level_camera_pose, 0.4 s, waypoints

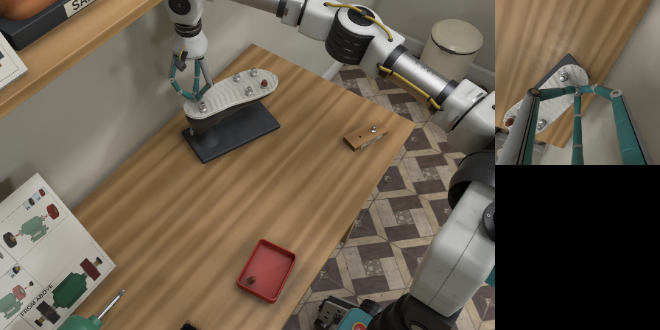R -109 886 856, 0 100 0, -77 0 64, 9, tips 0 -11 199, 9 5 199, -10 6 199. Base. Camera 1071, 2 81 58, 100 -3 0
R473721464500600500423500564009t500500500i500500500m500500500 B500500500

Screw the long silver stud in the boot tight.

R473721464501600500498500600000t500509497i488493494m511493496
